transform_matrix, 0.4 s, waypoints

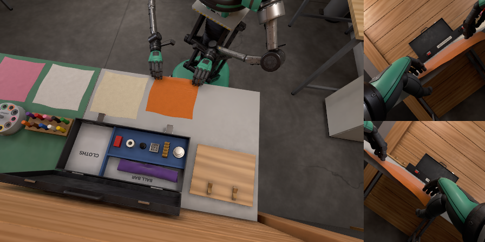R 488 -39 788, 52 49 -70, 52 48 71, 57, tips 15 11 125, 21 84 126, 4 82 125, -12 83 122, -27 83 111. L 394 144 789, 69 18 -70, -68 -16 -72, 51, tips 15 -15 124, 21 -81 125, 4 -82 125, -13 -80 122, -28 -82 109. Base. Camera 899 424 1687, -28 -20 -94, -62 79 1
right matrix: -0.683 0.517 0.516 0.488 0.731 0.477 0.488 -0.039 0.007 0.711 -0.704 0.788; gripper: 0.057; thumb: 0.015 0.011 0.125; index: 0.021 0.084 0.126; middle: 0.004 0.082 0.125; ring: -0.012 0.083 0.122; little: -0.027 0.083 0.111
left matrix: 0.241 -0.679 0.694 0.394 -0.971 -0.163 0.177 0.144 -0.007 -0.716 -0.698 0.789; gripper: 0.051; thumb: 0.015 -0.015 0.124; index: 0.021 -0.081 0.125; middle: 0.004 -0.082 0.125; ring: -0.013 -0.080 0.122; little: -0.028 -0.082 0.109
base: 0.000 0.000 0.000

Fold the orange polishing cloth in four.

right matrix: -0.682 0.512 0.522 0.502 0.731 0.476 0.489 -0.032 0.001 0.715 -0.699 0.792; gripper: 0.045; thumb: 0.015 0.017 0.125; index: 0.021 0.077 0.126; middle: 0.004 0.075 0.125; ring: -0.012 0.076 0.122; little: -0.028 0.091 0.109
left matrix: 0.238 -0.675 0.698 0.407 -0.971 -0.163 0.173 0.150 -0.003 -0.720 -0.694 0.793; gripper: 0.042; thumb: 0.016 -0.023 0.124; index: 0.021 -0.075 0.125; middle: 0.004 -0.078 0.125; ring: -0.013 -0.075 0.121; little: -0.028 -0.077 0.109
